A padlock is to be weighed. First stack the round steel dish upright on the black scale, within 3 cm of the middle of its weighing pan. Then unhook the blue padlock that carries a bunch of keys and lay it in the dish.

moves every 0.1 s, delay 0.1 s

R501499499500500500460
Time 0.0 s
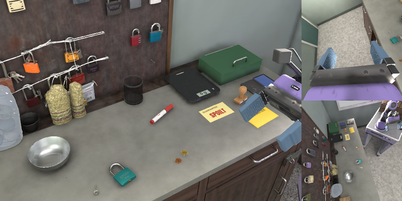C539 R557608365425550457458514590094e688540372

R498501501500500499460
R493504503501500498460
R485509507502500495475
R476515512504500493500
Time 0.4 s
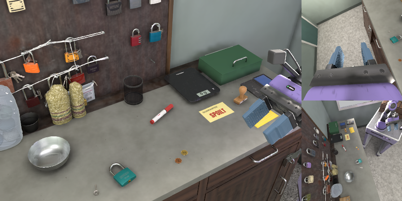C539 R553610366427553457458514590042e683538372

R467520516505500491500
R462523518505501489500
R459525520506501488500
R458526521506500489500
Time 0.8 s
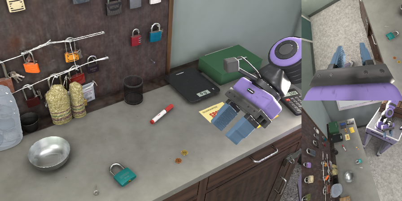C539 R537620374437568462461514591042e657534375

R459525520506500491500
R459524520506501491500
R459524520506501492500
R459524521507501493500
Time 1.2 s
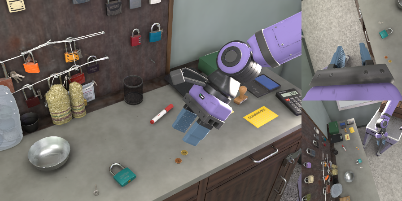C539 R521630382446578468463512592042e637534379

R459523521507501494500
R458523520506501495500
R458523519506501495500
R458524520507501496500
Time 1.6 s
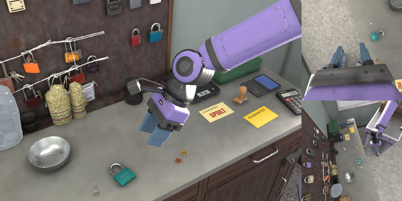C539 R499643393454586478465506593042e607542383

R459523520507501497500
R458523521507501498500
R458522521507501500500
R457523520507501501500
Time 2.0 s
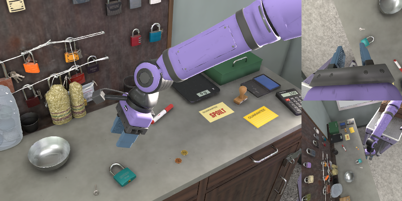C539 R481653402457590487466497594042e587553383

R457523520508501501500
R457522520508500502500
R458522520507500503500
R457523520507500504500
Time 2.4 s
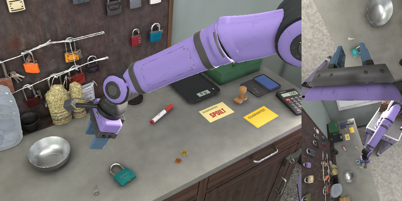C539 R461664411456590497466486593042e569567384

R458524519507500504500
R460525517506500504500
R463527516506500504500
R467529514505500504500
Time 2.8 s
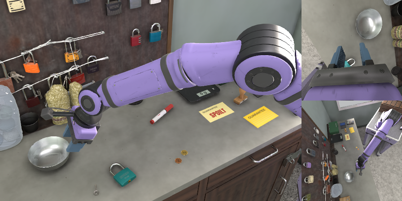C539 R443676420452587506467476591042e555584385

R471532511503500503500
R474534509502500502500
R479533506502500502500
R484530504
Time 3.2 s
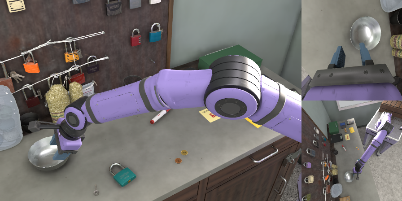C539 R432692424450586509468471590042e545602387

R489523503
R493515502
R497506501
R500501500
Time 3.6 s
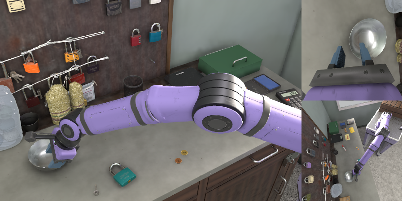C539 R428700425449586509468471590042e542611389

hold
hold
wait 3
R502497499
hold
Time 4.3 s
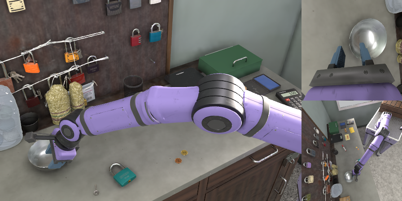C539 R428700424449585509468471590042e542610389

hold
hold
R500501500
R498505501
R496511501
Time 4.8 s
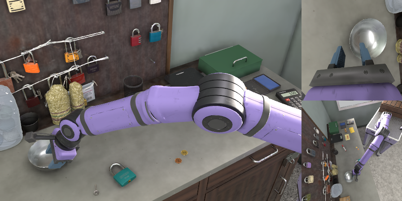C539 R428700424449585509468471590042e542611389

R494516501
R493519502
R493519502500501500500
R494516501
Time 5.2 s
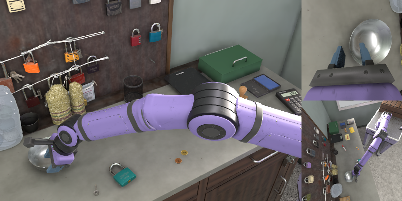C539 R425708426449586509468471590042e539621390

R495512500
R497506500
R499503500
R500500500
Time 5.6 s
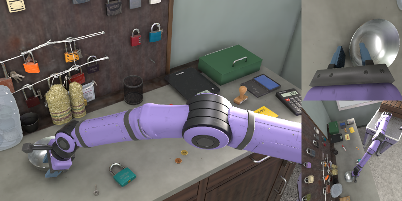C539 R423713426449586510469471591042e538626390

hold
hold
R501499499501500500460
R501499499501500500460
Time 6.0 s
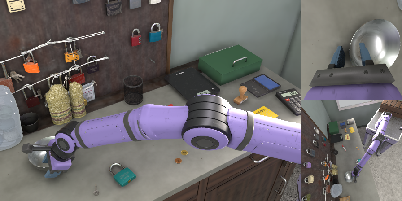C539 R422713426449586510469471590042e538626390

R501499499500500500460
R501498500500500500479
R501498500
hold
R501496500500500501500
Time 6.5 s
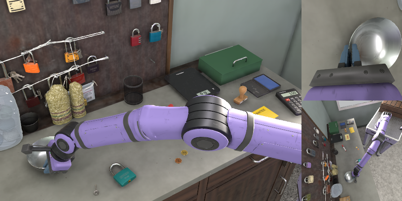C539 R422713426449586510469471590007e538626390

R501492500
R502486501
R503479501
R504473501
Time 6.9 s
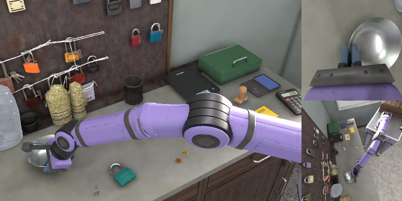C539 R423709426449585510469471590007e539622390

R504472502
R503477502
R502483501
R502490500
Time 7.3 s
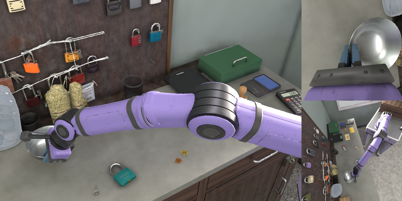C539 R424699427449585510469471590007e540615390

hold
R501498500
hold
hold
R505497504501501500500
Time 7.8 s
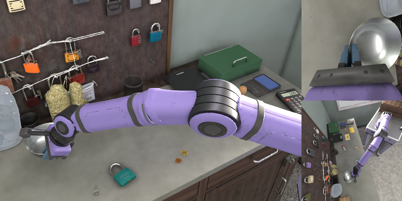C539 R424698427449585510469471590007e541615390

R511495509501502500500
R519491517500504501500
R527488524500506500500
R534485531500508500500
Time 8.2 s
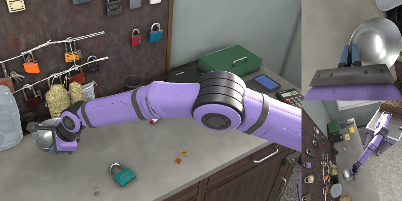C539 R431695434449585513474470592007e544607391

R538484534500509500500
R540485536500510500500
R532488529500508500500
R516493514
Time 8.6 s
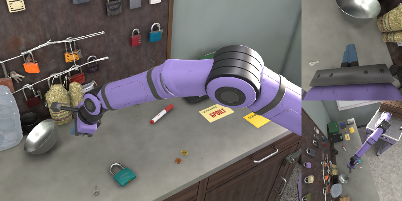C539 R447689449451585520487470595000e550594395

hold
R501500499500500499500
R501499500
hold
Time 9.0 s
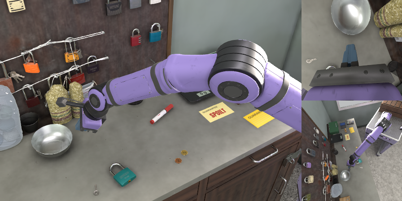C539 R448689450452585520487470595000e551594395

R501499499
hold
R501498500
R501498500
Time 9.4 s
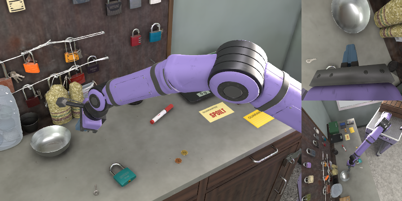C539 R448689449452585520487470595000e551594395

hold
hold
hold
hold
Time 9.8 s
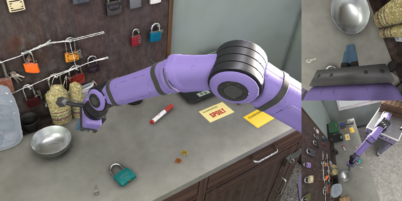C539 R448689449452585520487470595000e551594395

hold
R497500498500499500540
R492503495500498500540
R485507491500497500534
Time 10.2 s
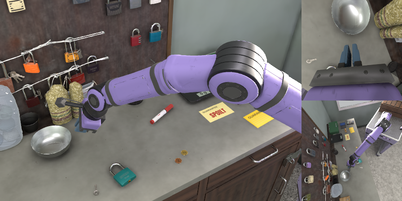C539 R446690449452585519486470594029e550595395

R479509488500496500500
R473512485500495501500
R469514483500494501500
R471513484500494500500
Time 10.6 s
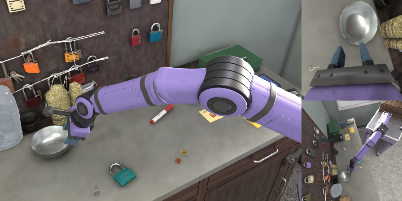C539 R434696443450585516479471593042e544607394

R475510486500495500500
R483507490500496501500
R490504493
hold
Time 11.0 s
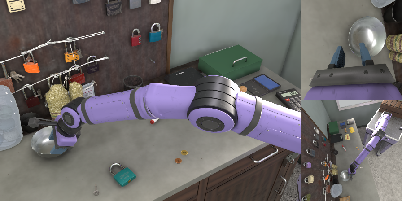C539 R426700438449585513474470592042e541617395

hold
R501498500
hold
hold
R500501500
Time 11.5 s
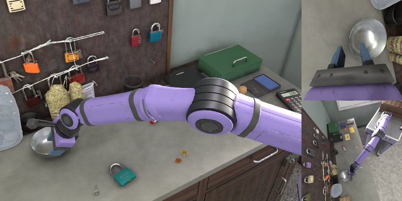C539 R426700438449585513474470592042e541617395

R498505500
R496511501
R495516502500499500500
R494518502
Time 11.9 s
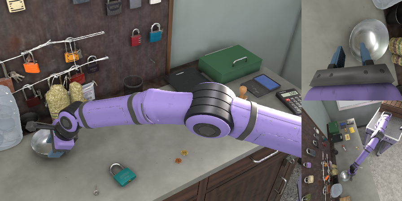C539 R424703439449585513474470592042e540621395

R493518502
R493515501
R495511501
R497506500
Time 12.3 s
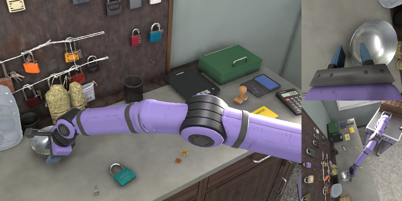C539 R420712439449585512473471592042e538633398

R499503500
hold
hold
hold
R501499500500500500460
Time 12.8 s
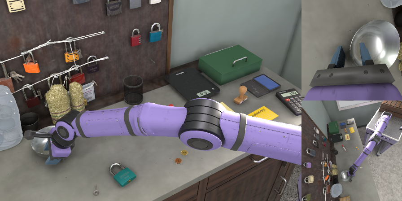C539 R420713440449585512473471592042e537635398

R501499500500500500460
R501498500500500500460
hold
hold
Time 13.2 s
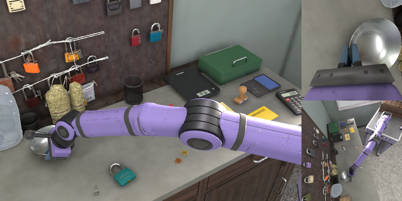C539 R420713440449585512473471592008e537635398

hold
R501496499
R502493500
R502486500
R503478501
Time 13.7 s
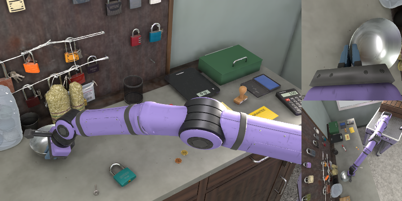C539 R420710440449585512473471592008e538633398

R504473501
R504472502500501500500
R504477501
R503483501
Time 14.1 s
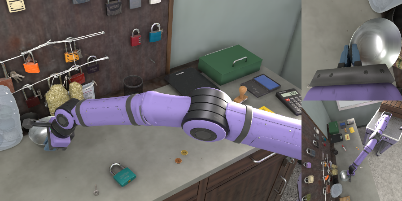C539 R421700441449585512474471592008e539625398

R502491500
hold
hold
hold
R506496503
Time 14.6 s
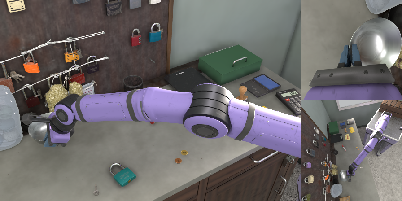C539 R422698441449585512474471592008e539623397

R512494506500502500500
R522491512500504500500
R531489516500506500500
R540486522500507500500
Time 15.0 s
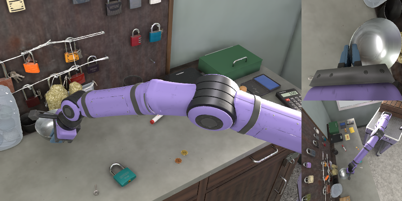C539 R430695446450585515479471593008e543612397

R545485524501508500500
R545485525501508500500
R546485526500509500500
R546486527500509500500
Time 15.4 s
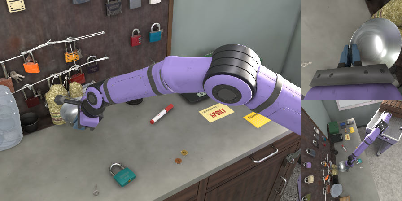C539 R450689457452585521491471595008e551594399

R545485527500508500500
R545486527500508500500
R545487529500509499500
R543489529501509499500
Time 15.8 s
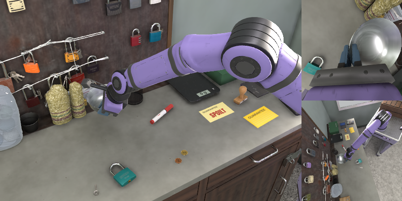C539 R469684469455585527503471596008e560582402

R543490531501509500500
R543491532500509500500
R542492532500509500500
R541493534500510500500
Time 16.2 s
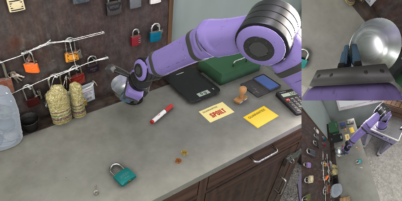C539 R488680483459585533516471594008e567575407

R540494535500510500500
R540495537501510500500
R540496538501509500500e512496518
R538498538500509499500e510499520
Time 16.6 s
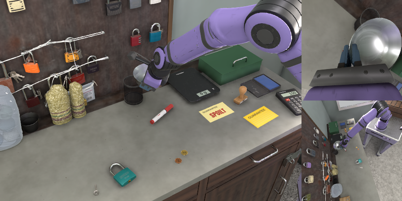C539 R505679500464585539530471591008e573573414

R537499538500510499500e507502518
R536500539501510500500e505505518
R536500541501510500500
R534503540500509500500
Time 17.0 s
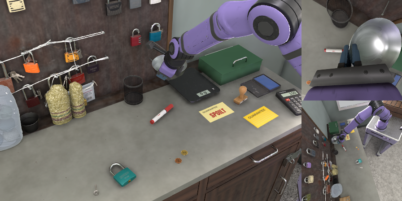C539 R521680517471585544543471585008e576574422

R532505540501509500500
R530508538501509500500
R527513535501508500500
R524520529501507500500
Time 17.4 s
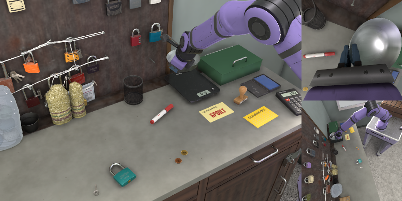C539 R534684535477585547554471579008e577580432

R518526522500506500500
R512531515500504500500
R508533510501502500500
R504530504
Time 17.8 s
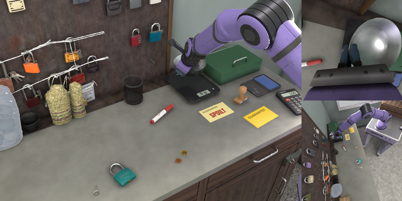C539 R539698542480585549559471575008e576589441

R502526501
R501519499
R500512499
R500506499
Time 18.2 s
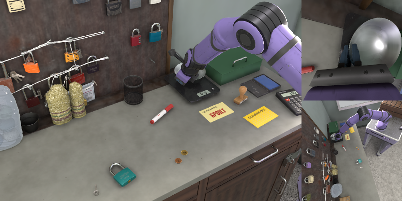C539 R539708543480585549559470575008e576595446

R501502499
hold
hold
hold
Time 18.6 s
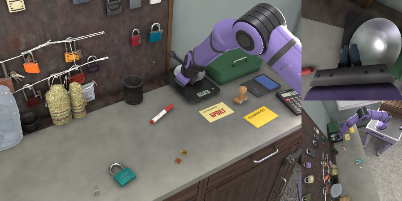C539 R540709543480585549559470575008e576595446

hold
R501498498
hold
hold
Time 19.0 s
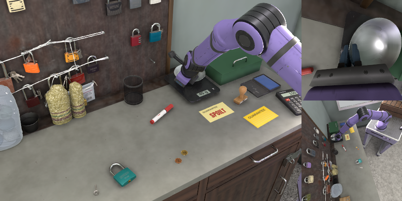C539 R540709543480585549559470575008e576595446

R500498499
hold
R501498499500500500532
hold
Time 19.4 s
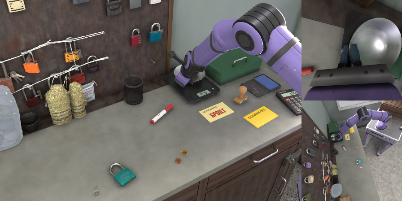C539 R539708543480585549559471575013e576595446

hold
hold
hold
R501495497
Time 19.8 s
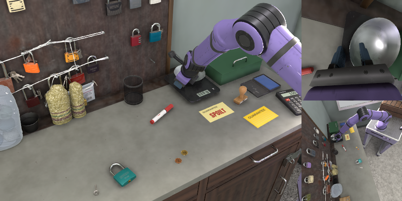C539 R540708543480585549559470575040e576595446

R502489494
R503480490501500501500
R504473488501501502500
R501467488503501505500
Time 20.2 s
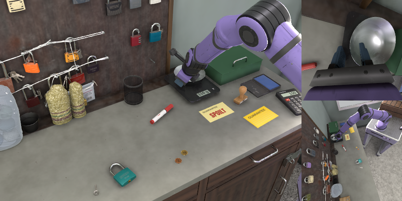C539 R541701540479584550560471574040e578588442

R498466489505502508500
R495469493507503511500
R491473497509503513538
R490477500510503514500e548488527
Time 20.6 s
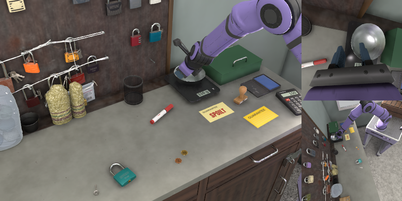C539 R538689537469575559567473569052e592577445

R488478502511503515500
R487480502510503516500
R488481503510503516500
R488481502510503516500
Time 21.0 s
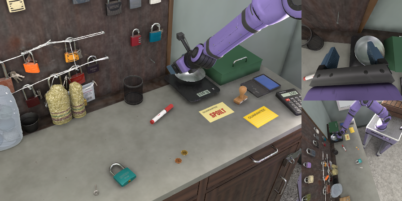C539 R533681538459559570575478562078e606576453

R488481502510503515500
R488481502511503515500
R488482502511503516500
R489483502510503516500e500512510
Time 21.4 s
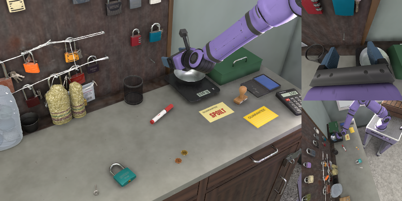C539 R527672540452534581583488555078e614581462

R489482503510503515500e496512507
R488481504510504514500e495514508
R488482507510504514500e494516509
R487484509509503512500
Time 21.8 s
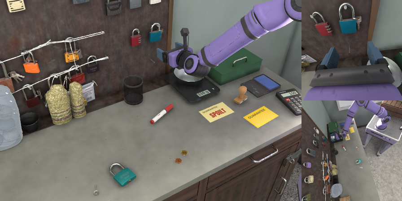C539 R522665542452511587587499549078e613586465

R489488510507502509500
R492492508504501506500
R495495506502500503500
hold
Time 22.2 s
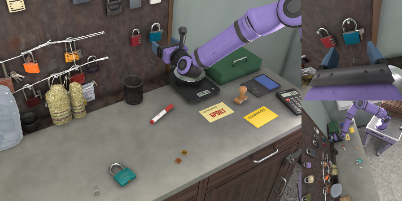C539 R518662546453500588588504547078e611590467

R500499499
hold
hold
R499498502
R497498506
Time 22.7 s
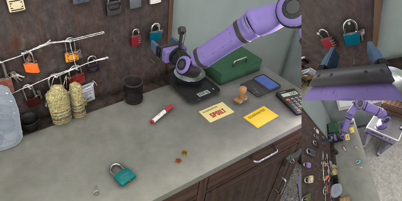C539 R517662547453500588588504547078e610591468

R494499511500500501500
R492499515
R491498518
R491498519
